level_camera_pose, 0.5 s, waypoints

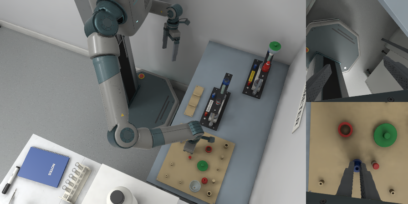R 106 1512 480, 0 100 -1, -41 0 -91, 15. L 5 1472 1059, -13 92 -36, 38 -29 -88, 128. Base. Camera 2309, -5 89 45, 100 6 0
R527878370500600499459500409015 L501868515487592464538471412128 B500500500

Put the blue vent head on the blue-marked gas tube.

R529867374500600500459500409000
